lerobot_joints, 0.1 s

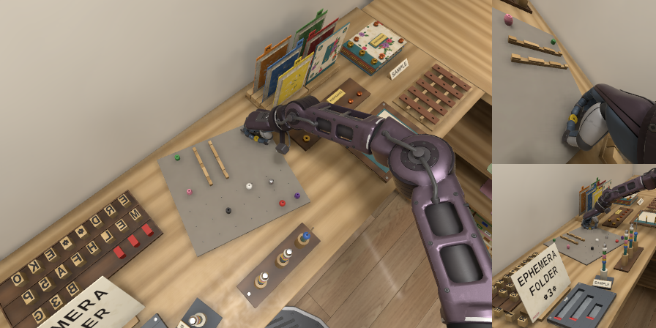R joints 87 26 -121 55 -51 28 148, 649 -127 5, 1 1 -100, 75 66 2, 5, tips 14 24 90, 15 47 92, 5 37 60, -8 34 53, -18 33 48. Torso joints 614. Camera 269 70 737, 39 -18 -90, -37 -93 3
{"j1.pos": 86.9, "j2.pos": 26.3, "j3.pos": -120.5, "j4.pos": 54.8, "j5.pos": -51.0, "j6.pos": 27.5, "j7.pos": 147.6, "grip.pos": 7, "thumb_x.pos": 14.1, "thumb_y.pos": 24.1, "thumb_z.pos": 90.3, "index_x.pos": 15.4, "index_y.pos": 47.0, "index_z.pos": 92.0, "middle_x.pos": 5.2, "middle_y.pos": 37.0, "middle_z.pos": 59.9, "ring_x.pos": -8.1, "ring_y.pos": 34.1, "ring_z.pos": 53.2, "little_x.pos": -18.1, "little_y.pos": 33.0, "little_z.pos": 48.0, "t1.pos": 613.5}

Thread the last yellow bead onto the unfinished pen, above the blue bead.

{"j1.pos": 90.3, "j2.pos": 27.5, "j3.pos": -122.5, "j4.pos": 58.6, "j5.pos": -51.7, "j6.pos": 27.3, "j7.pos": 150.5, "grip.pos": 3, "thumb_x.pos": 14.1, "thumb_y.pos": 25.7, "thumb_z.pos": 89.5, "index_x.pos": 15.9, "index_y.pos": 43.7, "index_z.pos": 90.8, "middle_x.pos": 5.2, "middle_y.pos": 37.0, "middle_z.pos": 57.8, "ring_x.pos": -8.1, "ring_y.pos": 34.1, "ring_z.pos": 51.2, "little_x.pos": -18.0, "little_y.pos": 34.1, "little_z.pos": 46.4, "t1.pos": 613.6}
